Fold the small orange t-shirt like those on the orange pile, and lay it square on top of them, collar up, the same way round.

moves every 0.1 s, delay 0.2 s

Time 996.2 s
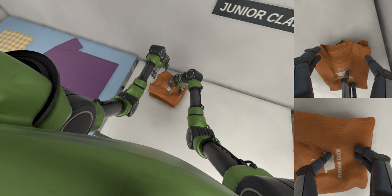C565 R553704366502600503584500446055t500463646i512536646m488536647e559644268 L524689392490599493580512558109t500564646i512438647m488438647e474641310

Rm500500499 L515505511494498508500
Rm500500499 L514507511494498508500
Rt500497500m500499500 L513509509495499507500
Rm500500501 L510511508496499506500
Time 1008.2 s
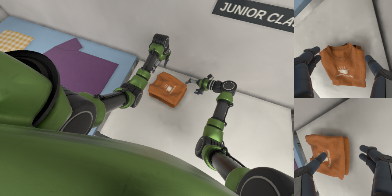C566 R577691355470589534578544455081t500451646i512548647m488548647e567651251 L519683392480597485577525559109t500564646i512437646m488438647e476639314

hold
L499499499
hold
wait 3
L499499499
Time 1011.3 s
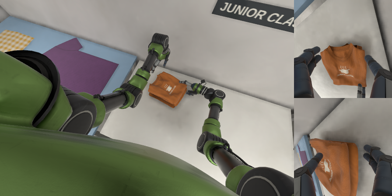C566 R569707364454574550565566463101t500440646i512558647m488559647e569649256 L518682391480597485577525559109t500564646i512437646m488438647e476639314

hold
hold
hold
hold
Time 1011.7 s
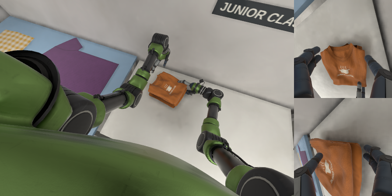C566 R568707365454574550565566463101t500440646i512558647m488559647e569649257 L518682391480597485577525559109t500564646i512437646m488438647e476639314

R499499500
R498499500
R497499500
R496499501
R495499501
R494499502
R493499502
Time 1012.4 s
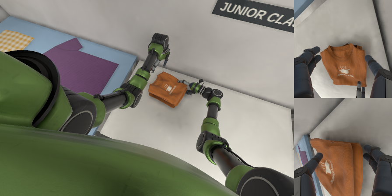C566 R567707365454574550565566463101t500440646i512558647m488559647e569649257 L518682391480597485577525559109t500564646i512437646m488438647e476639314

R492499502
R492499503
R492499503
R492499503
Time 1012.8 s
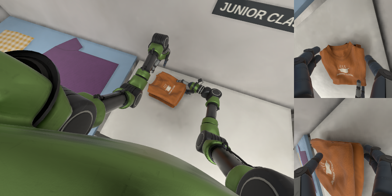C566 R565707366454574550565566463102t500440646i512559647m488560647e568649257 L518682391480597485577525559109t500564646i512437646m488438647e476639314

R492499502
R492499502
R492499502m500499500
R492499503
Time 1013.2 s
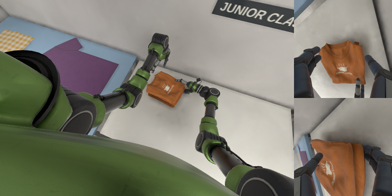C566 R563707367454574550565566463102t500440646i512559647m488560647e568649258 L518682391480597485577525559109t500564646i512437646m488438647e476639314

R492499503m500498500
R493499502m500498500
R494499502
Rm500498500
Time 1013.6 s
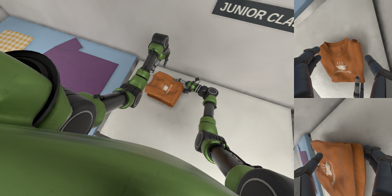C566 R560707368454574550565566463102t500440646i512559647m488560647e567648258 L518682391480597485577525559109t500564646i512437646m488438647e476639314

R497499500
hold
hold
Rm500498500
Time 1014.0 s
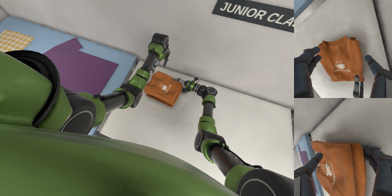C566 R559707369454574550565566463102t500440646i512559647m488559647e567648259 L518682391480597485577525559109t500564646i512437646m488438647e476639314

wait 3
R500499498
R500499496
R501499493
R501498489499500501500t500499500i500501500m500498500
R499498486499499501500t500503500i500498500m500496500
